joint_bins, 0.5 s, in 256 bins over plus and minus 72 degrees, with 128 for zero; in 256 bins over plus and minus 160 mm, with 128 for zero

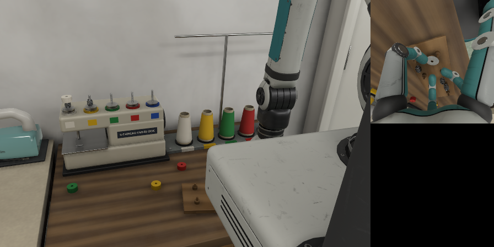R joints 6 37 137 1 6 -104, 385 -31 44, 0 0 -100, -13 99 0, 40, tips 0 -28 133, 112 -36 129, 16 22 133, -16 23 133, -113 -36 129. Torso joints 748. Base. Camera -156 340 524, 86 -26 -44, -28 -96 2

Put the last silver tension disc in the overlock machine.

128 136 125 131 123 125 44 128 133 129 128 128 128 125 124 128 132 124 128 128 128 128 128 128 128 128
